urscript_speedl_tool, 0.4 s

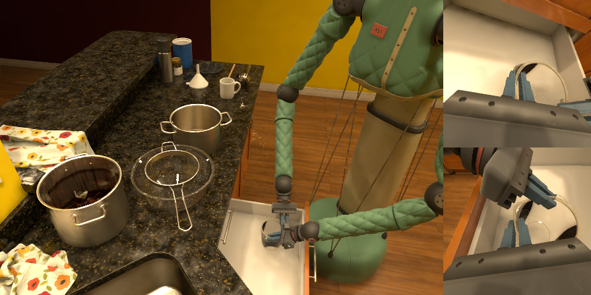R 297 1244 979, -2 64 -77, -99 -10 -5, 8. L 224 1244 929, -76 58 28, 28 -9 96, 9. Camera 1799, 0 61 79, 100 0 0

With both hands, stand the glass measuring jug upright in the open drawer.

speedl(in_tool([0.001, -0.002, 0.001, -0.01, -0.01, 0.01]), a=5) # right
rq_move(167) # right
speedl(in_tool([0.000, 0.000, 0.000, -0.01, 0.00, 0.00]), a=5) # left
rq_move(167) # left
